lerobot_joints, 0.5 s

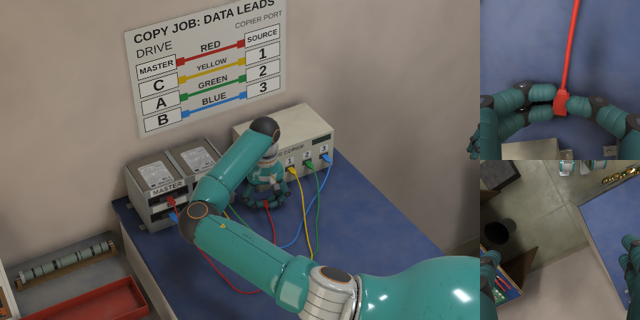R joints 162 73 -77 101 140 -115 -14, 334 -163 324, 0 0 -100, 0 100 0, 126, tips 0 -75 146, 12 74 147, -12 74 147. L joints 94 76 -54 91 92 -99 -39, 550 325 2, -1 0 -100, -24 97 0, 9, tips 0 14 129, 12 -11 130, -12 -13 131. Torso joints 381. Base. Camera -852 406 1290, 78 -1 -63, -4 -100 -4
{"right_j1.pos": 161.6, "right_j2.pos": 72.7, "right_j3.pos": -77.0, "right_j4.pos": 100.7, "right_j5.pos": 139.5, "right_j6.pos": -115.2, "right_j7.pos": -14.1, "right_grip.pos": 100, "right_thumb_x.pos": 0.0, "right_thumb_y.pos": -74.9, "right_thumb_z.pos": 145.6, "right_index_x.pos": 11.5, "right_index_y.pos": 73.6, "right_index_z.pos": 146.7, "right_middle_x.pos": -11.5, "right_middle_y.pos": 73.6, "right_middle_z.pos": 146.7, "left_j1.pos": 94.1, "left_j2.pos": 76.0, "left_j3.pos": -54.0, "left_j4.pos": 90.7, "left_j5.pos": 91.9, "left_j6.pos": -98.7, "left_j7.pos": -38.9, "left_grip.pos": 7, "left_thumb_x.pos": 0.0, "left_thumb_y.pos": 13.6, "left_thumb_z.pos": 128.6, "left_index_x.pos": 11.5, "left_index_y.pos": -11.2, "left_index_z.pos": 129.9, "left_middle_x.pos": -11.5, "left_middle_y.pos": -12.8, "left_middle_z.pos": 130.5, "t1.pos": 380.7, "forward.pos": 0.0, "left.pos": 0.0, "turn_left.pos": 0.0}

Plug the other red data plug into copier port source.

{"right_j1.pos": 161.6, "right_j2.pos": 72.6, "right_j3.pos": -77.0, "right_j4.pos": 100.7, "right_j5.pos": 139.5, "right_j6.pos": -115.2, "right_j7.pos": -14.1, "right_grip.pos": 100, "right_thumb_x.pos": 0.0, "right_thumb_y.pos": -74.9, "right_thumb_z.pos": 145.6, "right_index_x.pos": 11.5, "right_index_y.pos": 73.6, "right_index_z.pos": 146.8, "right_middle_x.pos": -11.5, "right_middle_y.pos": 73.6, "right_middle_z.pos": 146.8, "left_j1.pos": 93.6, "left_j2.pos": 76.0, "left_j3.pos": -54.0, "left_j4.pos": 90.8, "left_j5.pos": 91.7, "left_j6.pos": -98.3, "left_j7.pos": -38.8, "left_grip.pos": 0, "left_thumb_x.pos": 0.0, "left_thumb_y.pos": 11.7, "left_thumb_z.pos": 127.6, "left_index_x.pos": 11.5, "left_index_y.pos": -9.2, "left_index_z.pos": 128.9, "left_middle_x.pos": -11.5, "left_middle_y.pos": -10.5, "left_middle_z.pos": 129.0, "t1.pos": 380.7, "forward.pos": 0.1, "left.pos": 0.0, "turn_left.pos": 0.0}
